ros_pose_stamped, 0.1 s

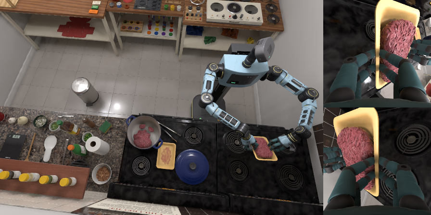R 628 57 213, 38 57 -72, 27 -82 -50, 2, tips 19 -10 129, 19 8 130, -19 8 130, -19 -10 130. L 627 194 214, 39 -58 -72, -27 -82 51, 2, tips 19 10 130, 19 -8 130, -19 -8 130, -19 10 130. Base. Camera 855 -574 1490, -36 -3 -93, -6 100 -1
right_pose: {position: {x: 0.6277, y: 0.0571, z: 0.2131}, orientation: {x: -0.926, y: -0.075, z: -0.230, w: 0.291}}
right_gripper: {position: 0.0019}
right_thumb: {thumb_x: 0.0185, thumb_y: -0.0105, thumb_z: 0.1295}
right_index: {index_x: 0.0186, index_y: 0.0076, index_z: 0.1303}
right_middle: {middle_x: -0.0186, middle_y: 0.0078, middle_z: 0.1303}
right_ring: {ring_x: -0.0186, ring_y: -0.0103, ring_z: 0.1302}
left_pose: {position: {x: 0.6271, y: 0.1941, z: 0.2139}, orientation: {x: 0.925, y: -0.073, z: 0.231, w: 0.293}}
left_gripper: {position: 0.0018}
left_thumb: {thumb_x: 0.0185, thumb_y: 0.0100, thumb_z: 0.1297}
left_index: {index_x: 0.0186, index_y: -0.0080, index_z: 0.1303}
left_middle: {middle_x: -0.0186, middle_y: -0.0079, middle_z: 0.1303}
left_ring: {ring_x: -0.0186, ring_y: 0.0102, ring_z: 0.1303}
base: {forward: 0.0000, left: 0.0000, turn_left: 0.000}

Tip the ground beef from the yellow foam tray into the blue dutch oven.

right_pose: {position: {x: 0.6270, y: 0.0556, z: 0.2144}, orientation: {x: -0.926, y: -0.074, z: -0.230, w: 0.291}}
right_gripper: {position: 0.0000}
right_thumb: {thumb_x: 0.0186, thumb_y: 0.0077, thumb_z: 0.1204}
right_index: {index_x: 0.0186, index_y: -0.0203, index_z: 0.1120}
right_middle: {middle_x: -0.0186, middle_y: -0.0204, middle_z: 0.1120}
right_ring: {ring_x: -0.0186, ring_y: 0.0187, ring_z: 0.1119}
left_pose: {position: {x: 0.6262, y: 0.1938, z: 0.2152}, orientation: {x: 0.925, y: -0.073, z: 0.231, w: 0.292}}
left_gripper: {position: 0.0000}
left_thumb: {thumb_x: 0.0185, thumb_y: -0.0087, thumb_z: 0.1195}
left_index: {index_x: 0.0186, index_y: 0.0203, index_z: 0.1120}
left_middle: {middle_x: -0.0186, middle_y: 0.0204, middle_z: 0.1120}
left_ring: {ring_x: -0.0186, ring_y: -0.0196, ring_z: 0.1118}
base: {forward: -0.0008, left: -0.0039, turn_left: -0.005}
